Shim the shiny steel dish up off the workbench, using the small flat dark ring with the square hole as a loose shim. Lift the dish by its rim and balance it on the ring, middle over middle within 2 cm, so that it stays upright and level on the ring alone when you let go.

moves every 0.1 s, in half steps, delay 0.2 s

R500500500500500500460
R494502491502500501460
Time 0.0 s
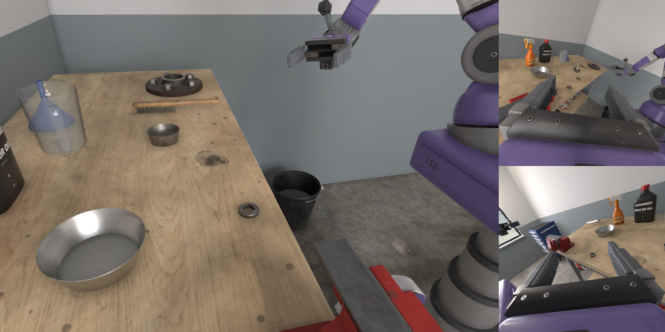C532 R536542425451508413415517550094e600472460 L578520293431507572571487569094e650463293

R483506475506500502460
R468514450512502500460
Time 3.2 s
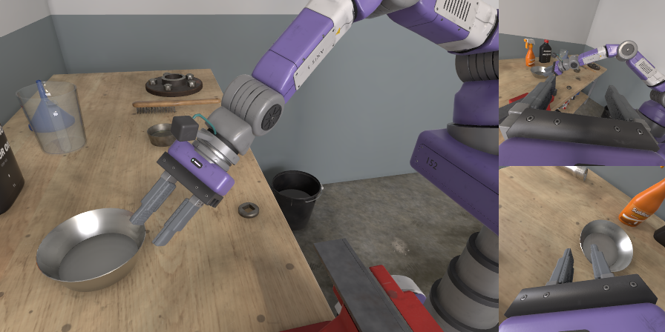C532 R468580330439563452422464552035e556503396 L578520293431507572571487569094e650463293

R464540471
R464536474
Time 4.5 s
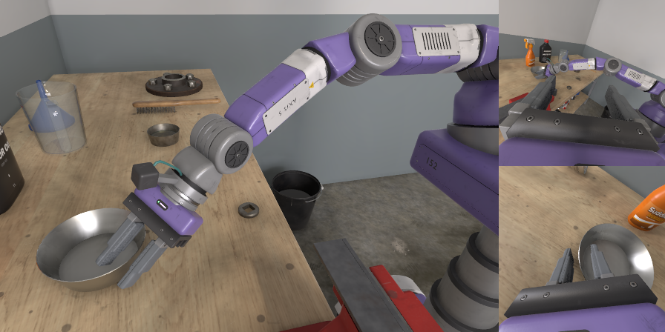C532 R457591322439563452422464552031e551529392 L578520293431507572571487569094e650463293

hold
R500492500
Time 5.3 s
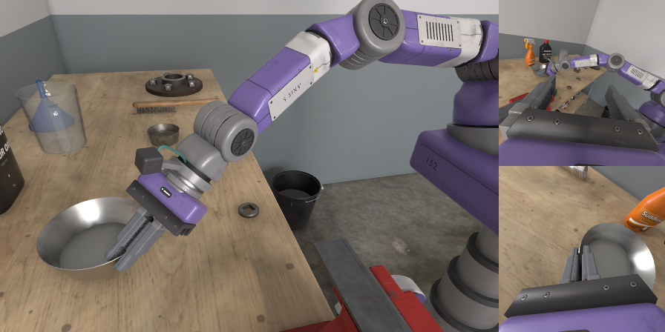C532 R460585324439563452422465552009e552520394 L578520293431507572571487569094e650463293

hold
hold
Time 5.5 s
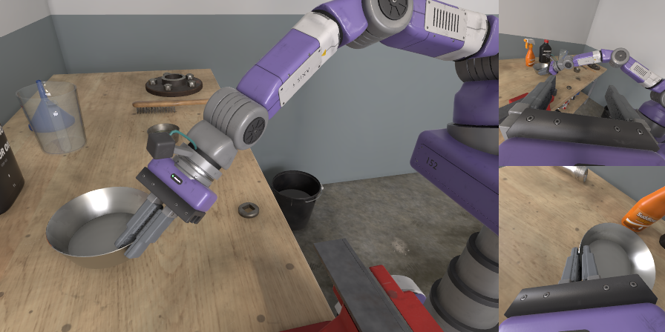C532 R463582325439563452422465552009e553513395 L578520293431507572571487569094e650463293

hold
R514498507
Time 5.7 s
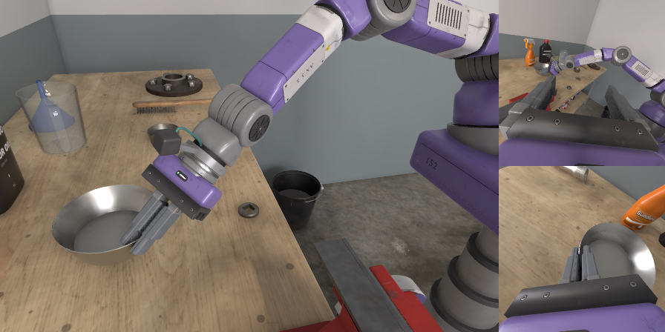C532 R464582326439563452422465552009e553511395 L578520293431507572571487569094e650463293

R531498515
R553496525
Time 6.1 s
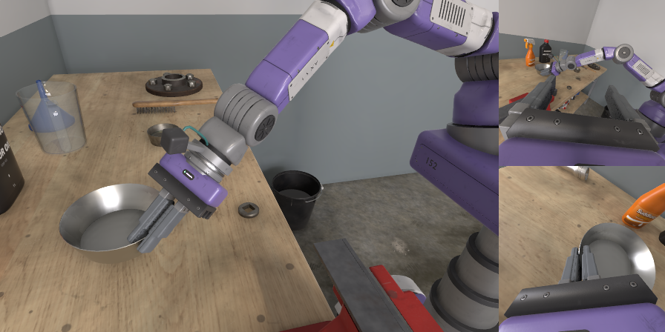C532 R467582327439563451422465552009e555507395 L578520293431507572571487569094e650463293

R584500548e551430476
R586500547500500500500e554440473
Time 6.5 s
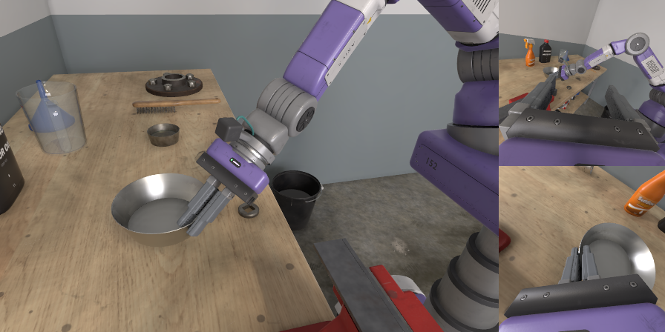C532 R483581336439563452422465552009e565491390 L578520293431507572571487569094e650463293

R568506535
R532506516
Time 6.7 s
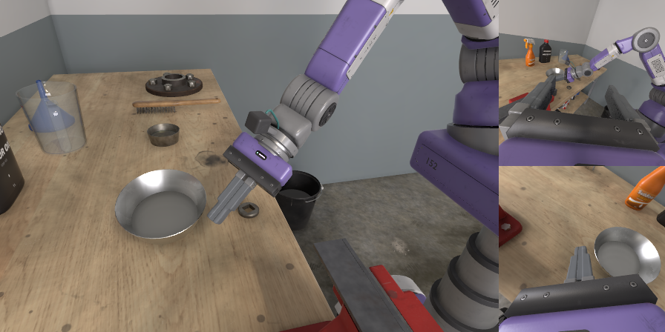C532 R493581341439562451422465552000e571485388 L578520293431507572571487569094e650463294

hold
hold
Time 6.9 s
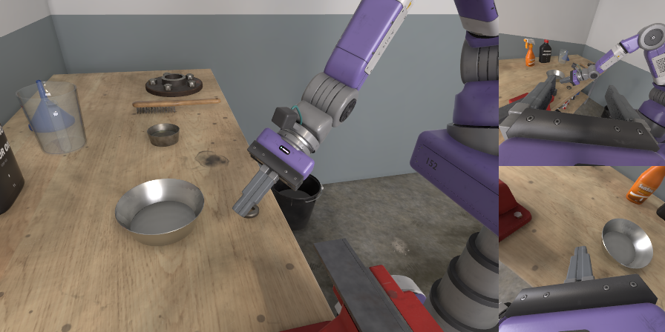C532 R501581345439562451423465553000e574481387 L578520293431507572571487569094e650463294

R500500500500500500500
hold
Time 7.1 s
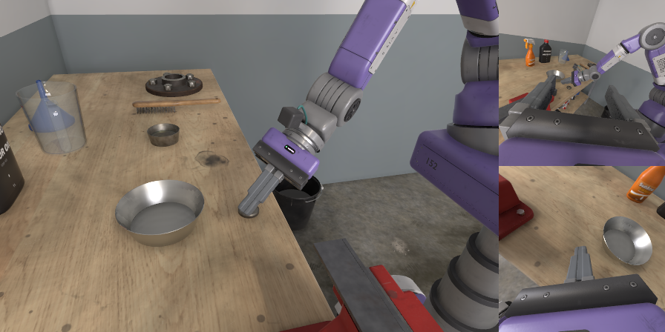C532 R502582346439562451422465552000e575481387 L578520293431507572571487569094e650463294

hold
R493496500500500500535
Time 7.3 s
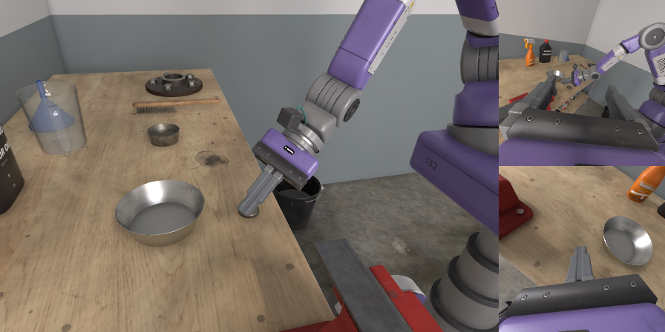C532 R501582346439563451422465552000e575481387 L578520293431507572571487569094e650463294

R483494501
R472492503
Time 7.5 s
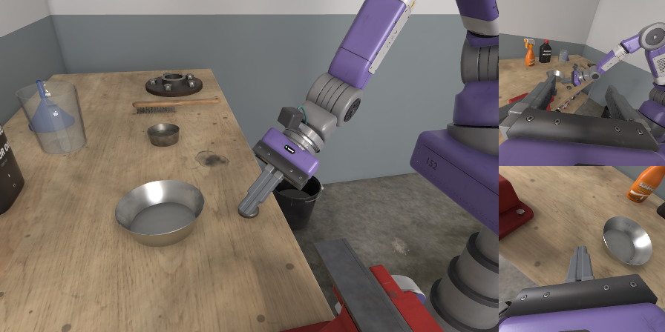C532 R502582346439562451422465552000e575481387 L578520293431507572571487569094e650463294

R463492502
R456496502
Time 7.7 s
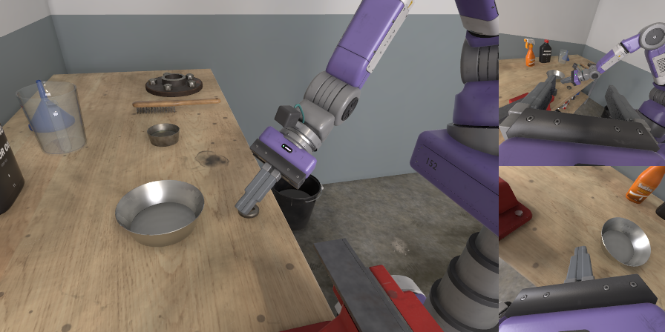C532 R500581346439562451422465552002e574481388 L578520293431507572571487569094e650463294

R451504501
R452512500
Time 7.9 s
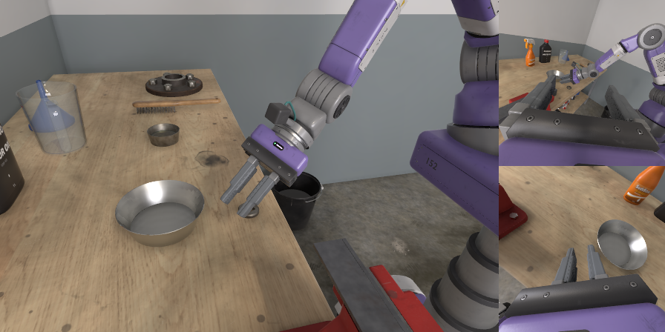C532 R496580346439562451422465552031e572482390 L578520293431507572571487569094e650463294

R455518499503500499500
R459524497
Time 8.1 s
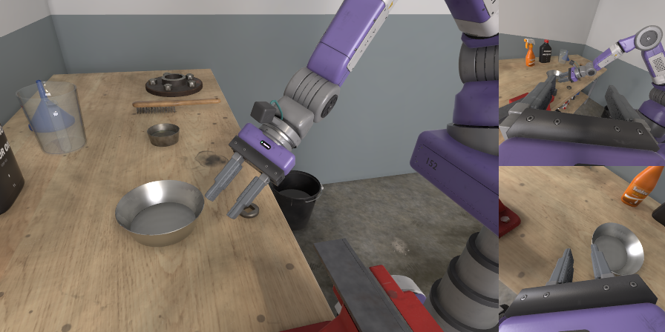C532 R491580346439562451422465552035e569484392 L578520293431507572571487569094e650463294

R464530493
R469532492
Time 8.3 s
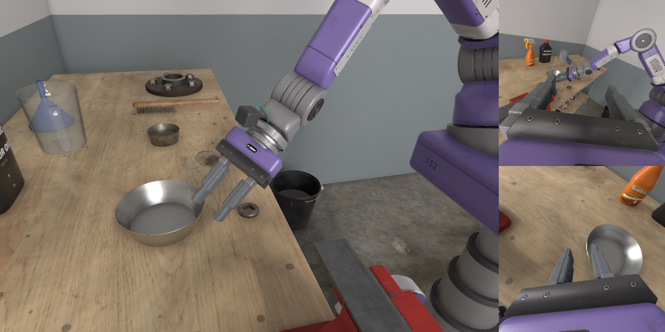C532 R486582346439563452422465552035e566488393 L578520293431507572571487569094e650463294

R474532492
R482526495
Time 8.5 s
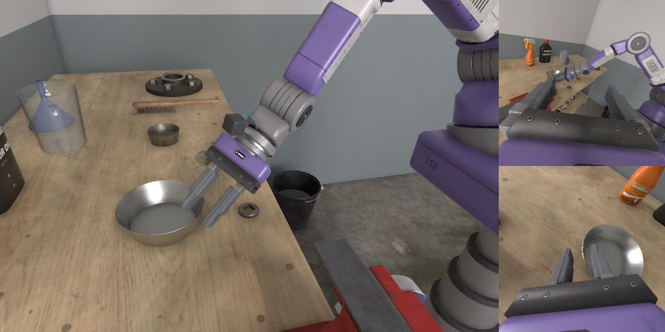C532 R482585345439563452422464552035e563492393 L578520293431507572571487569094e650463294

R489518495
R495508497
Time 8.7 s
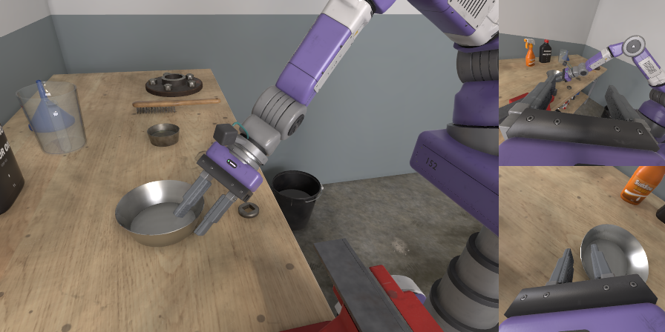C532 R479589344439563452422465552035e561496392 L578520293431507572571487569094e650463294

hold
hold
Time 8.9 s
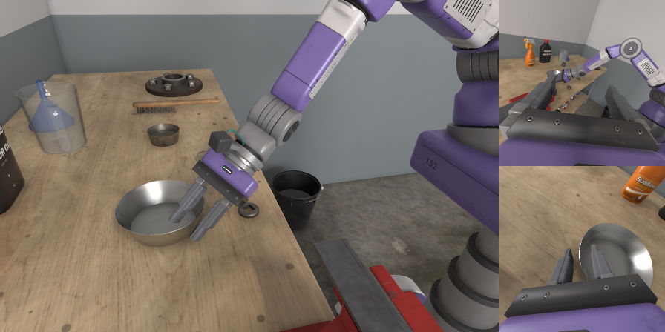C532 R478591344439563452422465552035e560498392 L578520293431507572571487569094e650463294

R500500500500500500465
hold
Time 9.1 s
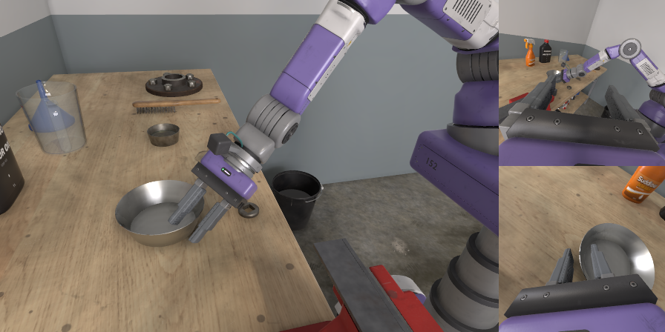C532 R477591344439563452422464552035e560499392 L578520293431507572571487569094e650463294

hold
hold
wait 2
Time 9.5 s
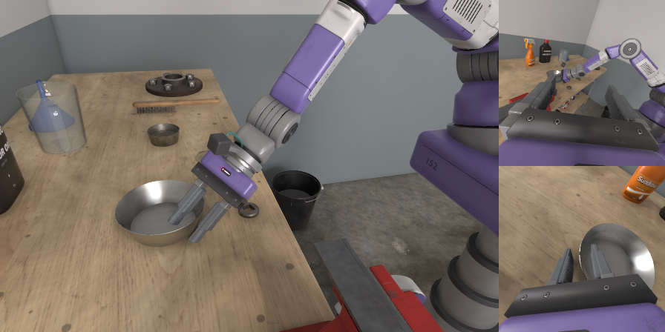C532 R477591344439563452422464552035e560499392 L578520293431507572571487569094e650463294

hold
hold
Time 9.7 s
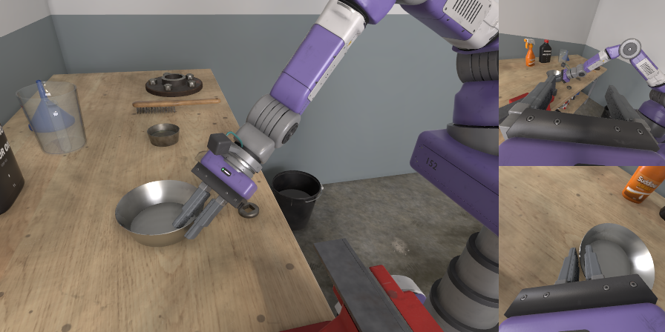C532 R477591344439563452422464552010e560499392 L578520293431507572571487569094e650463294

R499498502
R499490502
R500480500
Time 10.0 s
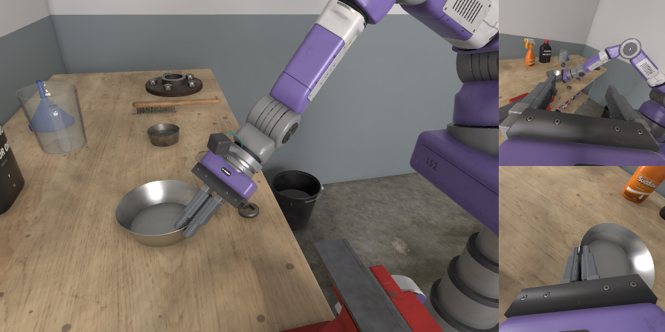C532 R477591344439563452422465552008e560499392 L578520293431507572571487569094e650463294

R500466500
R501458498
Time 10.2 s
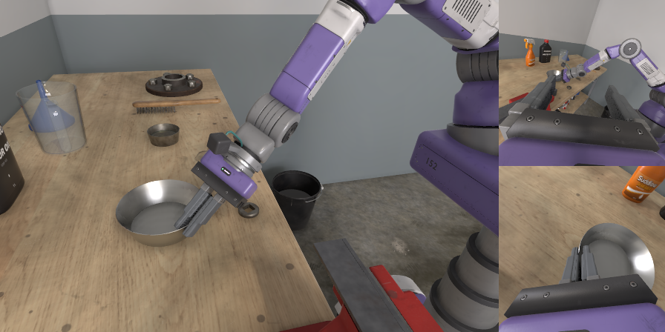C532 R477591344439563452422465552008e560498392 L578520293431507572571487569094e650463294

R500462500
R500474500
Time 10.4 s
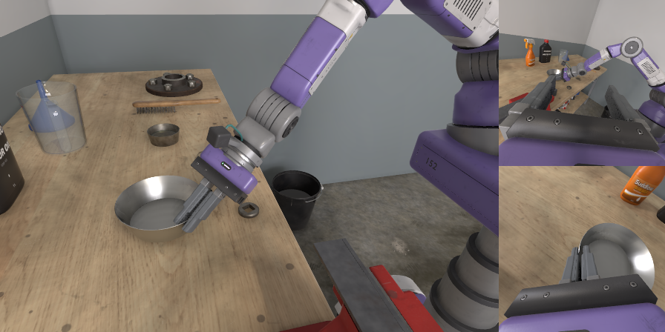C532 R477588344439563452422465552008e561496393 L578520293431507572571487569094e650463294

R500486500
hold
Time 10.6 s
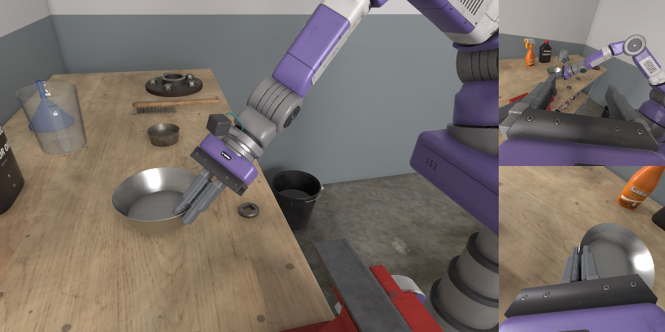C532 R478584344439563452422465552008e562494395 L578520293431507572571487569094e650463294

hold
R515500503
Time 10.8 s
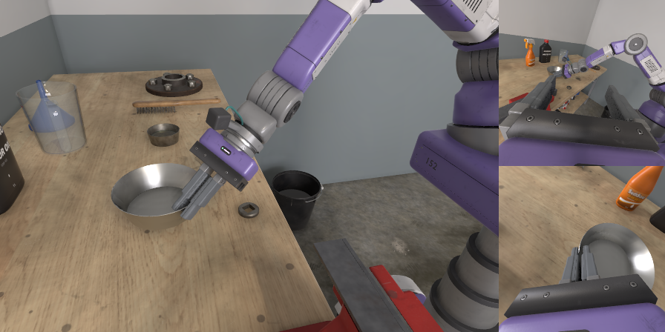C532 R477582344439563452422465552008e562493396 L578520293431507572571487569094e650463294

R535500509
R561496513499500502500
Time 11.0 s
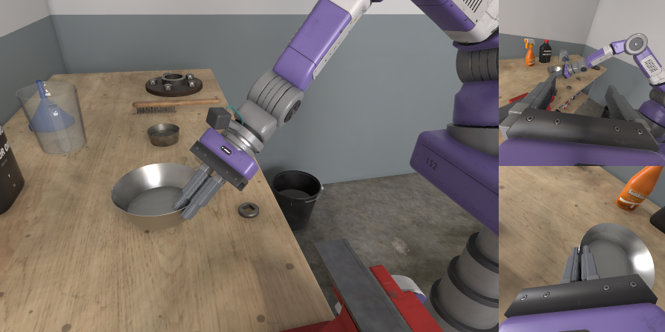C532 R478582344439563452422465552008e562493396 L578520293431507572571487569094e650463294

R581496519
R593498523e544456481
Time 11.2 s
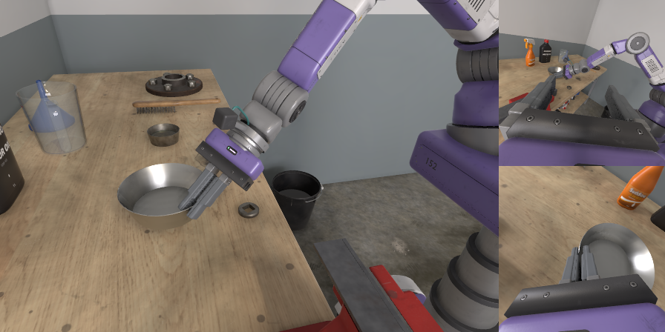C532 R481582345439563452422465552008e564490394 L578520293431507572571487569094e650463294

R597502523
R596510522
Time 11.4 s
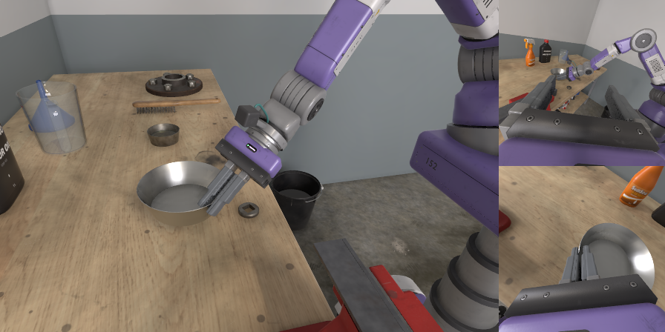C532 R489581347439563452422465552008e569486391 L578520293431507572571487569094e650463294

R589516520
R567524515502498501500
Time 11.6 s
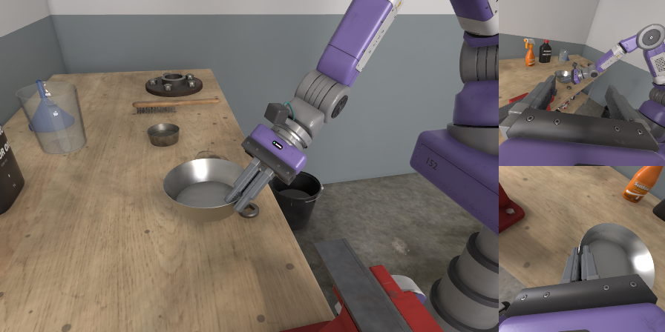C532 R500581349439563452422465552008e573481390 L578520293431507572571487569094e650463294

R541530507
R518530502
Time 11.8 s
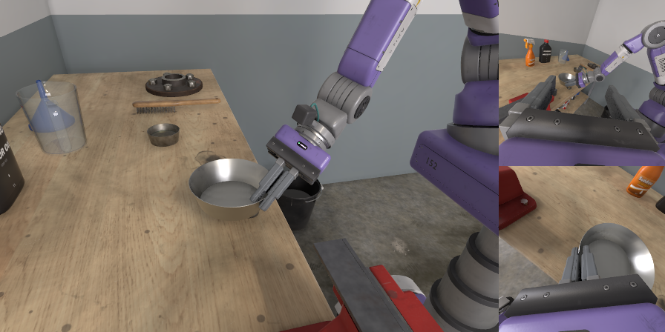C532 R509583352439563452422465552008e577479387 L578520293431507572571487569094e650463294

R506522502
R502512501
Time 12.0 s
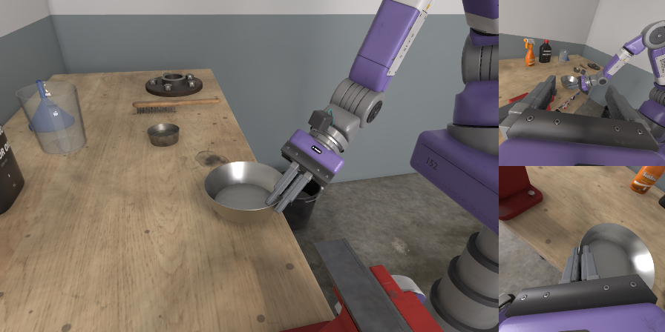C532 R514586353439563452422464551008e577480385 L578520293431507572571487569094e650463294

hold
hold
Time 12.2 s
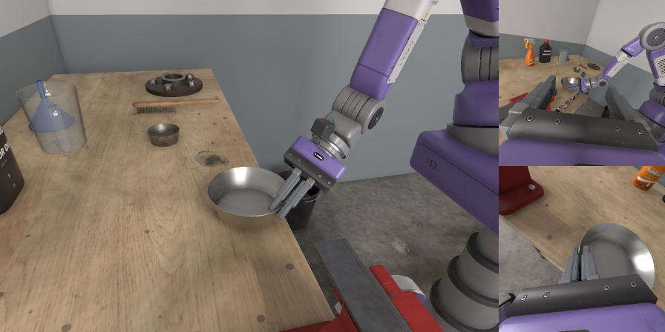C532 R515588353439563452422464551008e576481384 L578520293431507572571487569094e650463294

hold
R500502500498500499527
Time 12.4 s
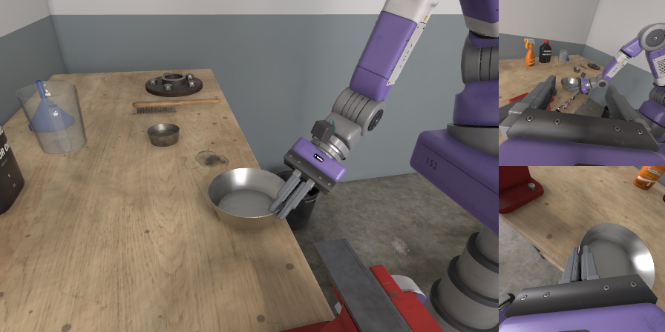C532 R515589353439563452422464551008e576482383 L578520293431507572571487569094e650463294

hold
hold
hold
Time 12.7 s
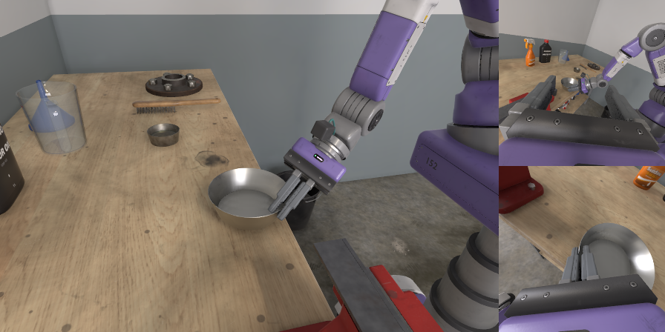C532 R515589353439563451422464552008e576482384 L578520293431507572571487569094e650463294

hold
hold
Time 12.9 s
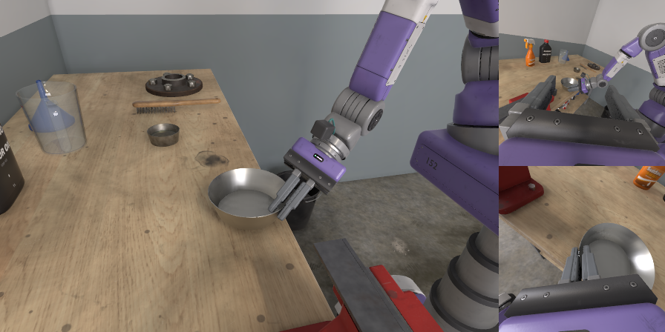C532 R515589353439563451422464552017e576482384 L578520293431507572571487569094e650463294

R505494503
R511486509
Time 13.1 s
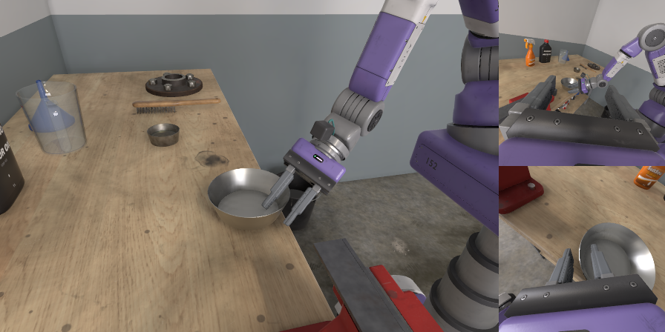C532 R515589353439563451422465552035e576482384 L578520293431507572571487569094e650463294

R522474517
R533462526
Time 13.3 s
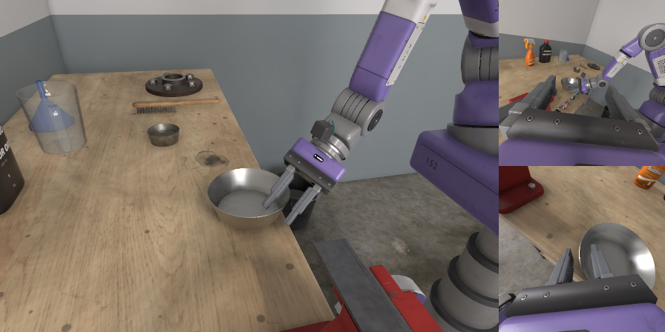C532 R515589353439563451422465552035e576481384 L578520293431507572571487569094e650463294

R540448531
R543438533
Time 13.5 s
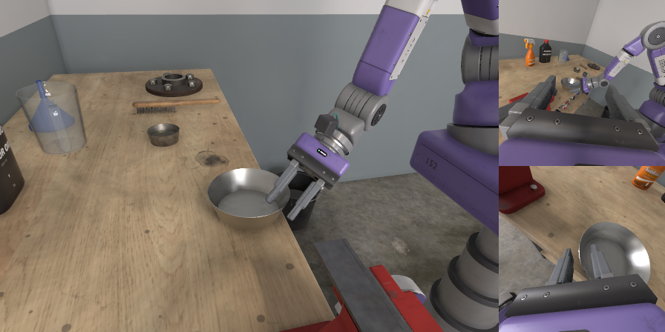C532 R517586355439563451422465552035e578479386 L578520293431507572571487569094e650463294

R543432533
R538434530
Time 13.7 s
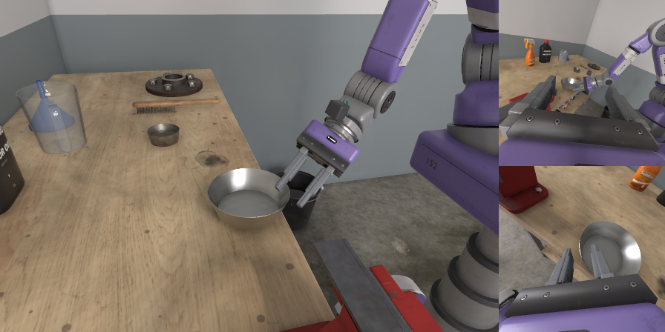C532 R522581358439562451422464552035e582473390 L578520293431507572571487569094e650463294

R528444523
R519458515
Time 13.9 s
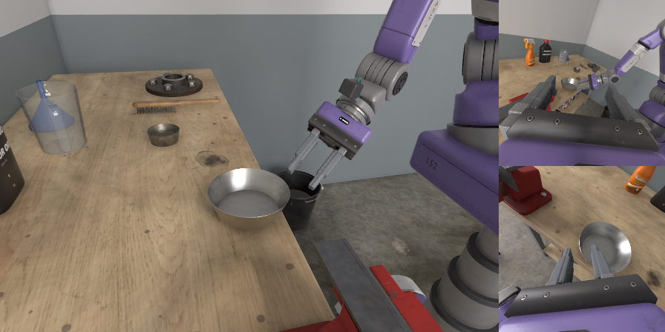C532 R525576361439562451422465552035e588467397 L578520293431507572571487569094e650463293

R511474509
hold
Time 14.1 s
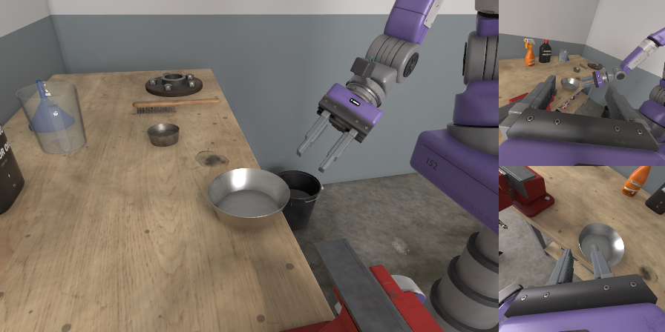C532 R530567364439562451422465552035e594462404 L578520293431507572571487569094e650463293

hold
hold
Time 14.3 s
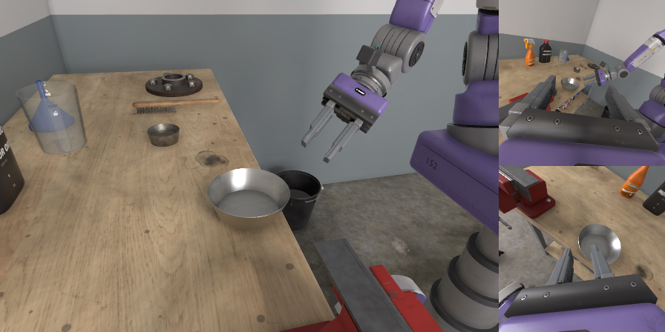C532 R531565365439562451422465552035e597460408 L578520293431507572571487569094e650463293

hold
hold
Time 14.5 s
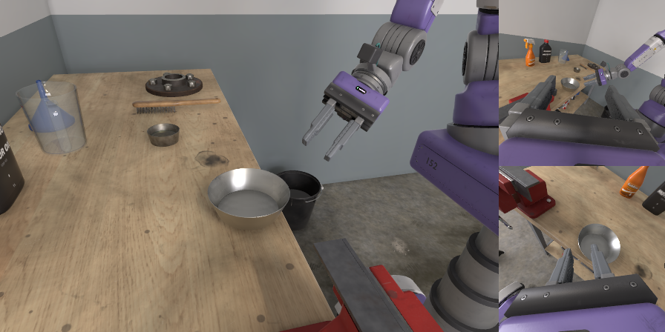C532 R531564366439563451422465552035e597460408 L578520293431507572571487569094e650463294

hold
hold
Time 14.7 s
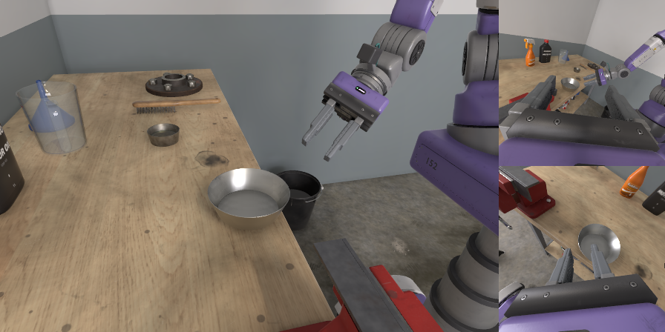C532 R531564366439563451422465552035e597460408 L578520293431507572571487569094e650463294

hold
hold
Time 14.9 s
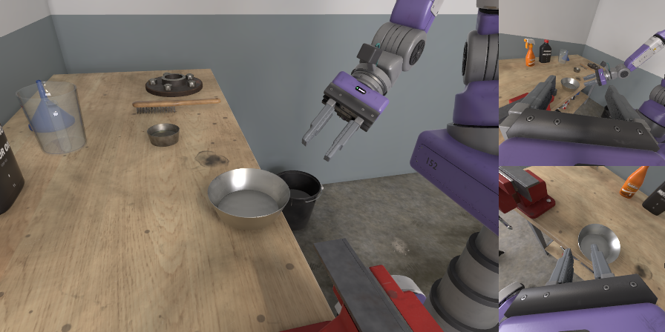C532 R531564366439563451422465552035e597460408 L578520293431507572571487569094e650463294

hold
hold
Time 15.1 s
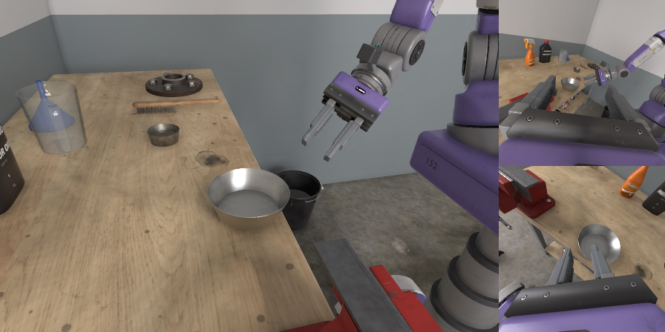C532 R531564366439563451422465552035e597460408 L578520293431507572571487569094e650463294

hold
hold
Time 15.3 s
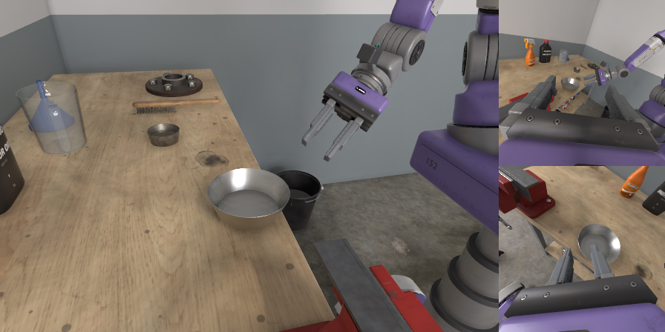C532 R531564366439563451422465552035e597460408 L578520293431507572571487569094e650463294

done
